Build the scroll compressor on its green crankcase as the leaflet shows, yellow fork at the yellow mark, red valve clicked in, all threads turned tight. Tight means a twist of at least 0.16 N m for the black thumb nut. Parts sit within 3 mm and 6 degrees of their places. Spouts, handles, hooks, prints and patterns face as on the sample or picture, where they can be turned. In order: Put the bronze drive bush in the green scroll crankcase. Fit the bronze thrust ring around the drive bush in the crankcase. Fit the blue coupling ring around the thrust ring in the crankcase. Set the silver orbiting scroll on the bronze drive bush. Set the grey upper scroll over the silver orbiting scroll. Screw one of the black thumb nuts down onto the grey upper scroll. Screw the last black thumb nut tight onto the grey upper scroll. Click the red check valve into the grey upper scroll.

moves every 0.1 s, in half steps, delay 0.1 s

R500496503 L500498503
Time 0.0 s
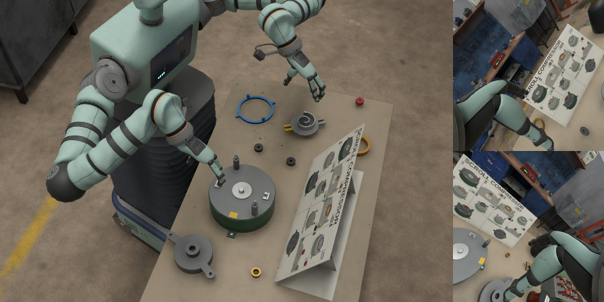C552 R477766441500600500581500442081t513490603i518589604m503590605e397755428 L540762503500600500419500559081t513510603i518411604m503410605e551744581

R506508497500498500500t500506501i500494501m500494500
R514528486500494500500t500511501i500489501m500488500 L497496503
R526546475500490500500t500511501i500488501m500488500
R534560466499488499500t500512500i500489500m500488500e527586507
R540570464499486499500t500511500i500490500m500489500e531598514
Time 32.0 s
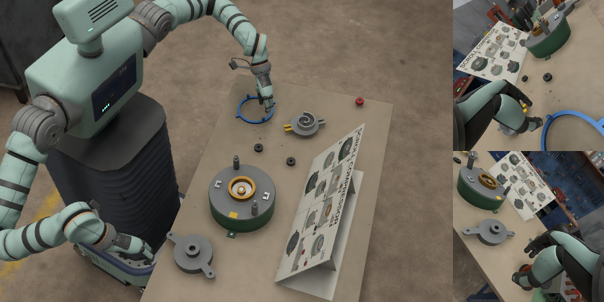C552 R433800401500600500599500488040t513513604i518566605m503565605e345788407 L518824545499600500458500591015t513480605i513441605m505464562e474784631

hold
hold
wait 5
L497514497t500498500i500501500
L496532496t500491498i501507498m500500499
L497540497497500500500t500497500i500502500m500499500e486538489
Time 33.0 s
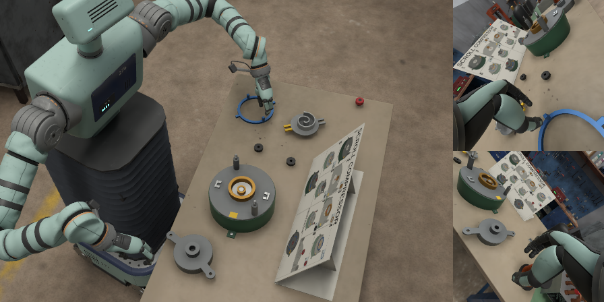C552 R433800401500600500599500488040t513513604i518566605m503565605e345788407 L517827545500600500458500591014t513479605i513441605m505464562e474786631

L497542500t500494499i500505499m500499500e483538489
L499536501t501488496i501512497m500500498e489528491
L497524500t500501500i500500501m500500501e494518491
L497512500t500505501
Lt499509502i499493502
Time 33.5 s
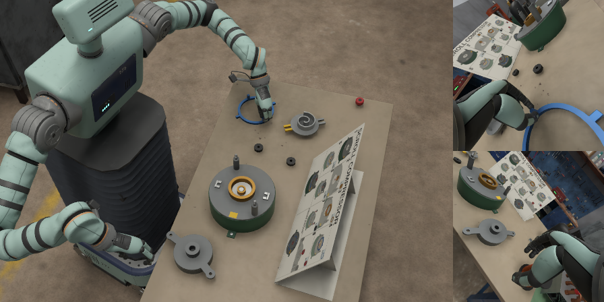C552 R433800401500600500599500488040t513513604i518566605m503565605e345788407 L517837545500600499458501591002t513471603i513449604m505463561e470794628

hold
Lt500502501i500499500
L500496500t500497500i500504500
L501496499t500494500i500505500
L503496500t500494500i500506500
Lt500495500i501506500
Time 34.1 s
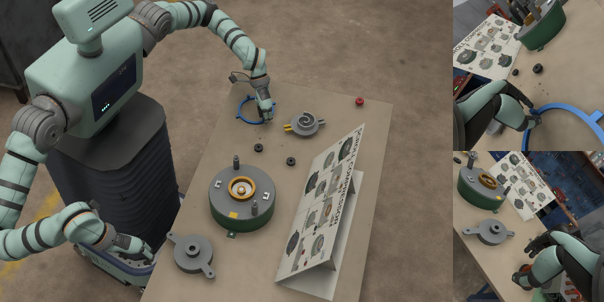C552 R433800401500600500599500488040t513513604i518566605m503565605e345788407 L517837544500600499458501591008t513475604i513447606m505463563e470794628

L500496500t500496500i501506500
Lt500495500i501506500
Lt500495500i501506500
Lt500497499i500504499m500500499
Lt501494497i501508496m500500498
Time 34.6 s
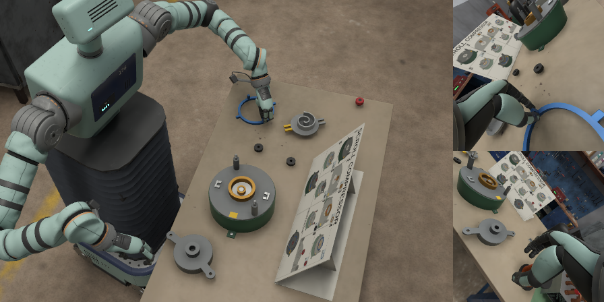C552 R433800401500600500599500488040t513513604i518566605m503565605e345788407 L518837544500600499458501591000t513470605i514453606m505463563e470794628

Lt501492497i501509496m500500497
Lt501489497
Lt501487497i502510497m500500497
Lt501488497
hold
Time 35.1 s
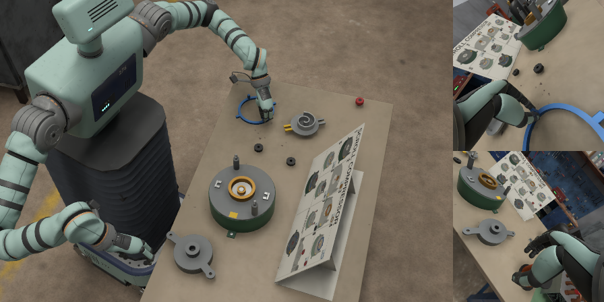C552 R433800401500600500599500488040t513513604i518566605m503565605e345788407 L518837544500600499458501591000t513470605i514454606m505463560e470794628

Lt501490497m500500497
hold
hold
L497494500507500504500m500500498
L499492499514500506500
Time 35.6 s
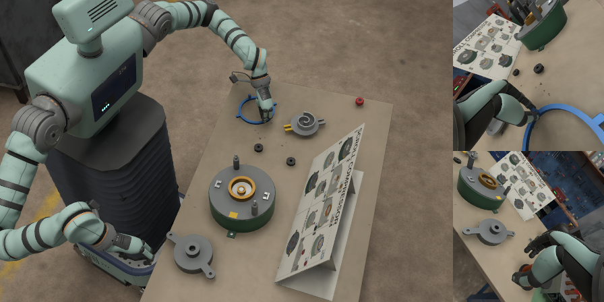C552 R433800401500600500599500488040t513513604i518566605m503565605e345788407 L518837544500600499458501591000t513469605i514454606m505463556e470794628

L500488497514500506500
L500482500514500506500m500500498
L500474500511500506500
L500468500508500506500
L499456501506504503500
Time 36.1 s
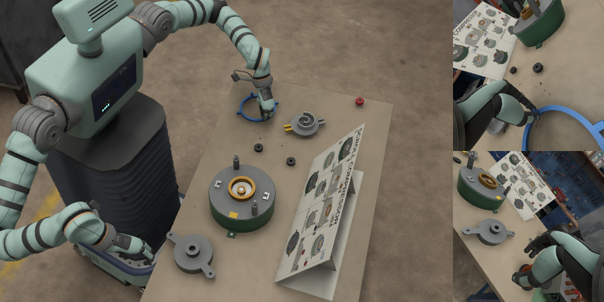C552 R433800401500600500599500488040t513513604i518566605m503565605e345788407 L518834544495599512458487590000t512470605i514454606m505463554e478788626

L497442500501508501500
L497422497500510500500e520456503
L496406496500514500500e523448500
L494400486499516501500
L493402470499516501500
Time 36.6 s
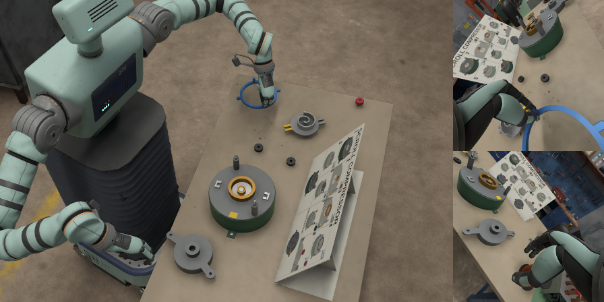C552 R433800401500600500599500488040t513513604i518566605m503565605e345788407 L517816544495599515466484593000t512470605i514454606m505463553e484775626

L488414450499518499500t503489496m500499499
L484426435499520499500
L481444421499520501500e560502427
L478462409500518500500e561516411
L475478404500516500500e556518406
